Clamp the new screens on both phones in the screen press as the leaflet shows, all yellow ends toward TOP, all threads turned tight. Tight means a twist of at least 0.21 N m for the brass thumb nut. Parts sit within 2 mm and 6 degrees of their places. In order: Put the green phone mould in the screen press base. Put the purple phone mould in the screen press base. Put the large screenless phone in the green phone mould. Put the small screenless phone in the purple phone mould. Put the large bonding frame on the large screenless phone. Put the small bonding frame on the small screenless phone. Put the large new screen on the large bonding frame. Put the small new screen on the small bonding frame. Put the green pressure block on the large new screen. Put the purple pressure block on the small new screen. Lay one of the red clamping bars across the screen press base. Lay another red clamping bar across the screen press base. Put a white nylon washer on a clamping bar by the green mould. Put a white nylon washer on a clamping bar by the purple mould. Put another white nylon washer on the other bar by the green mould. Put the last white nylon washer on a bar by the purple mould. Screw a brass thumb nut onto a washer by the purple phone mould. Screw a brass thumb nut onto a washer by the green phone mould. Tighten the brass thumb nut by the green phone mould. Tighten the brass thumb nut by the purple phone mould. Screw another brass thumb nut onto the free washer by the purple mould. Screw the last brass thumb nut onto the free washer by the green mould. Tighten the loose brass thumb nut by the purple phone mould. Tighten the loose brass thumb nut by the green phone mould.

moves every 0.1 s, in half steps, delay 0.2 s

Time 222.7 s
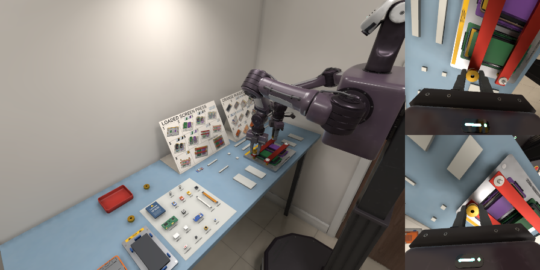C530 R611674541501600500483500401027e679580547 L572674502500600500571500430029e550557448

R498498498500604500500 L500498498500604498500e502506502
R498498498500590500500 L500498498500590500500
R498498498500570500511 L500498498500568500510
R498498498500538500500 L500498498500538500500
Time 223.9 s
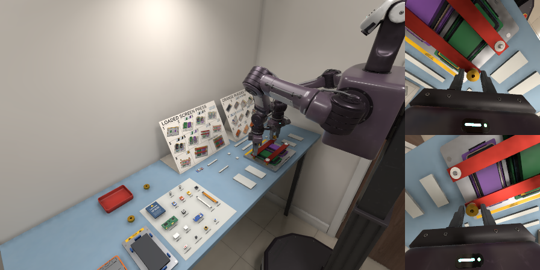C530 R611674541501600499415500447038e680581547 L572674502500600499495499400039e551555449

R500498498502400500500 L500500498500402500500
R500498498500394500500e492484503 L500498496500394500500
R500498498500394500500 L500498496500392500500
R500498496500392500500 L500500496500392502500
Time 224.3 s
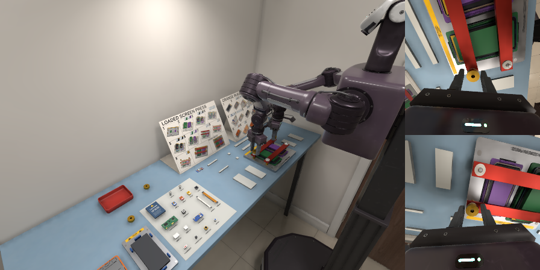C530 R610674541500600500470500405038e679578547 L572674502500600500561499421039e547562446

R500498496500392500500e490482503 L500500496500392502500
R500498498500392500500 L500498498502392500500
R500498498500392500500 L500498498502392500500
R500498496500392500500 L500498496500392500500
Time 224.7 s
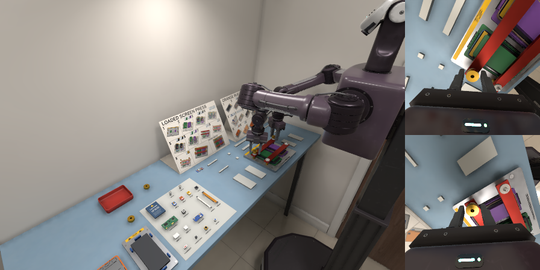C530 R610674541500600500551500414038e677575548 L572674502500600500600500493039e544570442

R502498496500392500500e488482501 L500500496500392500500
R500498498500392500500 L500500498500392500500
R500498498502392500500 L500498498500394500500
R500498496500392502500e488482501 L500498496500394500500
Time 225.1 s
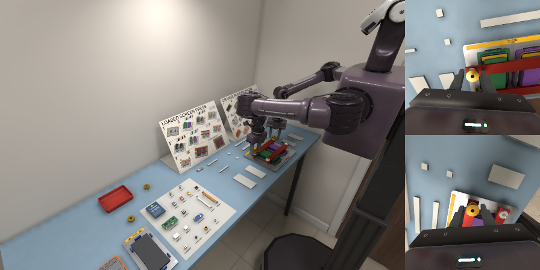C530 R610674541500600500598500480038e676571548 L572674502500600500572500569039e543577440

R500498498500392500500 L500500496500392500500e502512500
R500498498500392500500 L500500498500392500500e503500506
R500498496500394500500 L502498498500392500500e503496506
R500498498500394500500 L502498496500392500500e504502504
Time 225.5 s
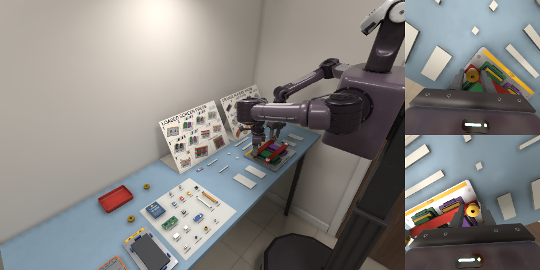C530 R610674541500600500581500559038e674567548 L572674502500600500498500600039e543580439

R500498496500392500500 L500498496500392500500e502502502
R500498498500392502500 L498498496500392500500e502496504
R500498498500392502500e494494500 L500498498500392500500e504502504
R500496496500392500500e498506500 L500498498500392500500e504506502
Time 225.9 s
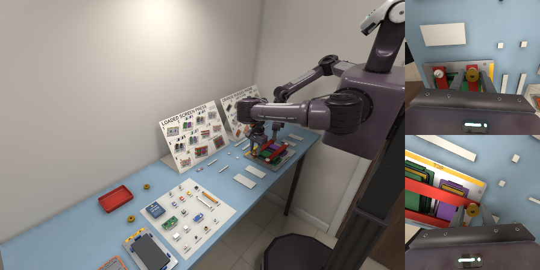C530 R610674541500600500511500599038e671562548 L572674502500600500424500566039e543579439

R502498496500392500500 L500498496500392500500e502506500
R502498498500392500500e494502500 L500498496500392500500e502496504
R500498498502396500500e496506500 L500500496500396500500
R500498498500412500500 L500498498500412500500
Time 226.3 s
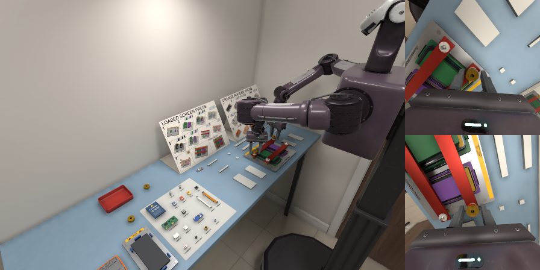C530 R610674541500600499434500575038e672562548 L572674502500600500401500488039e543580439

R500498496500432500480 L500498496500432500479e502514496
R500498496500462500500 L500498498502462500500
R500498498500488500500 L500500496500488500500
hold
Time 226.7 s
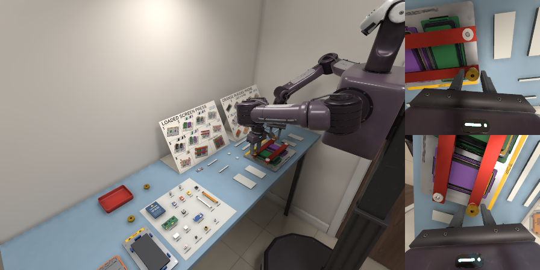C530 R610674541500600500405500533038e671561548 L572674502500600500420500441039e543582438

hold
hold
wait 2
R500498498502528500500 L500498498500528500500
R500498498502558500500 L500498498500558500500
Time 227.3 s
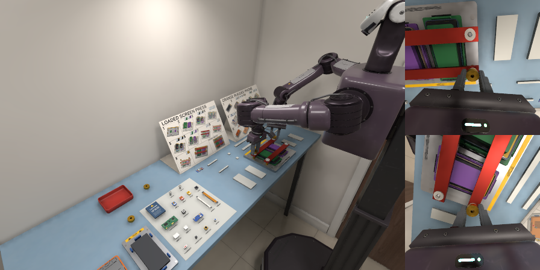C530 R611674541500600499405500532027e671561548 L572674502500600500420500440029e544582438

R500498498500582500500 L500498498502582500500e499476508
R500498498500600500500 L500498498502600500500
R500498498500606500500 L500498498500606500500
R500498498500608500500 L500498498500608500500
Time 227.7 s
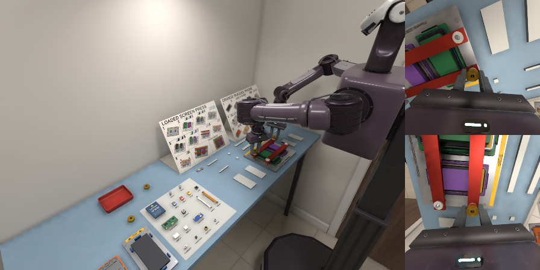C530 R611674541500600499432500573027e673565548 L572674502500600500401500486029e543578439

R500498498500608500500 L500498498500608500500e507468517
R500498498500608500500 L500498498500608500500
R500498496500608500500e500518498 L498498498502608500500
R500498496500608500500 L498498498502608500500
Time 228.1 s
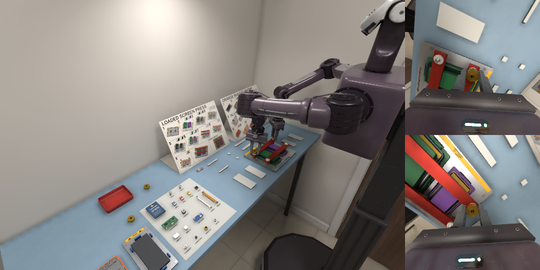C530 R610674541500600500508500600027e676570548 L572674502500600499423501563028e544571442

R500498496500608500500 L498498498502608500500
R500498496500608500500e500516498 L498498498502608500500e513468515
R500498496500608500500 L498498498502608500500
R500500496500608500500 L498498498502608500500
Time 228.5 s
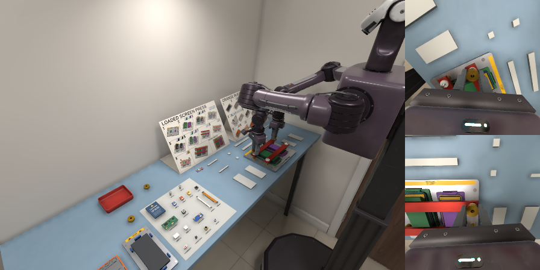C530 R611674541499600500579500561027e677573548 L572674502500600499495501600027e546564445

R500500496500608500500 L498498500502608500500e521468518
R498500496500608500500e498516498 L498498500502608500500e517476513
R498500496500608500500 L498498500502608500500e507490507
R498500496500608500500 L498498500502608500500e507498507
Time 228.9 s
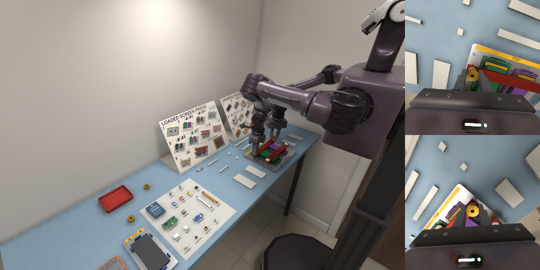C530 R611674541500600501598500482027e679577548 L572674502500600499571500571027e549557448

R498500496500608500500 L498498500502608500500e500502500
R498500496500608500500 L500498500502608498500e500504500
R498500496500608500500e498510498 L500498500500608498500e502502502
R498500496500608500500e494498500 L500498500500608498500e500504500
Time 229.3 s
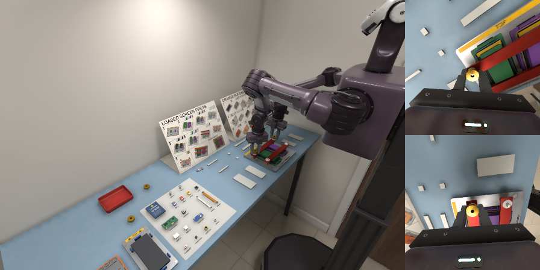C530 R611674541500600501553500415027e679580547 L572675501500600499600500495027e550557448

R498500496500608500500 L500498500500608498500e502506502
R498500498500608500500e496500500 L502498500500608498500e500506500
R498500498500608502500e494496501 L502498500500608498500e498506502
R498500498500606502500 L502498500500604498500e507498507
